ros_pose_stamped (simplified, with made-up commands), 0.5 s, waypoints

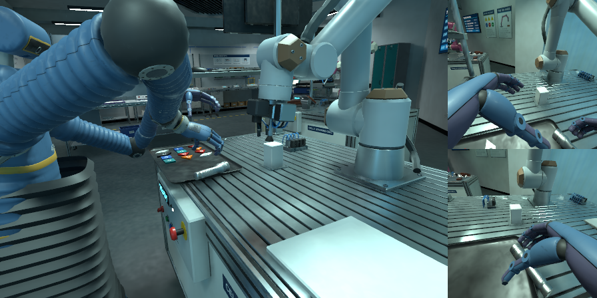R 629 -109 115, 33 53 -78, 83 -56 -3, 75, tips 15 -4 142, 23 87 143, 6 87 142, -11 87 138. L 686 32 240, 18 -73 -66, -98 -10 -16, 116, tips 15 27 139, 23 -111 142, 6 -111 142, -11 -111 137. Camera 307 -1007 367, 39 88 -26, 91 -42 -5
right_pose: {position: {x: 0.6287, y: -0.1094, z: 0.1152}, orientation: {x: -0.837, y: -0.438, z: -0.285, w: 0.166}}
right_gripper: {position: 0.0754}
right_thumb: {thumb_x: 0.0150, thumb_y: -0.0036, thumb_z: 0.1421}
right_index: {index_x: 0.0235, index_y: 0.0866, index_z: 0.1425}
right_middle: {middle_x: 0.0060, middle_y: 0.0869, middle_z: 0.1422}
right_ring: {ring_x: -0.0106, ring_y: 0.0874, ring_z: 0.1378}
left_pose: {position: {x: 0.6862, y: 0.0316, z: 0.2397}, orientation: {x: 0.651, y: -0.636, z: 0.352, w: 0.219}}
left_gripper: {position: 0.1162}
left_thumb: {thumb_x: 0.0151, thumb_y: 0.0268, thumb_z: 0.1388}
left_index: {index_x: 0.0231, index_y: -0.1109, index_z: 0.1422}
left_middle: {middle_x: 0.0060, middle_y: -0.1108, middle_z: 0.1421}
left_ring: {ring_x: -0.0106, ring_y: -0.1115, ring_z: 0.1375}

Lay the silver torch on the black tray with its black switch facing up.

right_pose: {position: {x: 0.6035, y: -0.1712, z: 0.1114}, orientation: {x: -0.933, y: -0.199, z: -0.265, w: 0.144}}
right_gripper: {position: 0.0756}
right_thumb: {thumb_x: 0.0151, thumb_y: -0.0036, thumb_z: 0.1418}
right_index: {index_x: 0.0235, index_y: 0.0868, index_z: 0.1425}
right_middle: {middle_x: 0.0059, middle_y: 0.0871, middle_z: 0.1423}
right_ring: {ring_x: -0.0106, ring_y: 0.0877, ring_z: 0.1378}
left_pose: {position: {x: 0.6859, y: 0.0311, z: 0.2400}, orientation: {x: 0.651, y: -0.636, z: 0.353, w: 0.218}}
